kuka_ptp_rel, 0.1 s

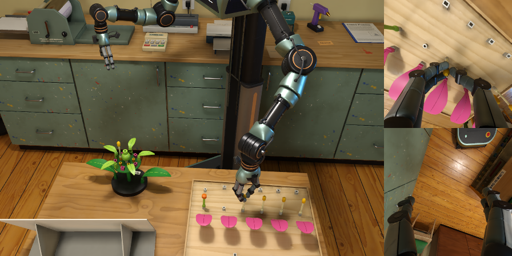R joints 13 16 93 16 -106 -89, 481 -329 244, 0 0 -100, 0 100 0, 126, tips 0 -75 146, 12 74 147, -12 74 147. L joints -22 51 69 61 -56 -21, 255 598 94, 0 0 -100, -100 2 0, 2, tips 0 11 145, 12 -6 146, -12 -10 146. Torso joints 945. Base. Camera 822 1311 1111, -35 -70 -62, -90 44 0

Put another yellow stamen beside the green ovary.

L: GRIP(0.0)
